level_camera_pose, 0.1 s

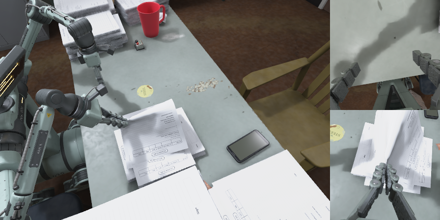R -172 575 361, 54 82 21, 36 0 -93, 2. L -299 612 603, 0 100 0, 36 0 -93, 116. Camera 712, -3 81 58, 100 4 0
R457644340554582521536500407002 L425653401500600500536500407116

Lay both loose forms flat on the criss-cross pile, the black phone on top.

R458651337553582521536500407005
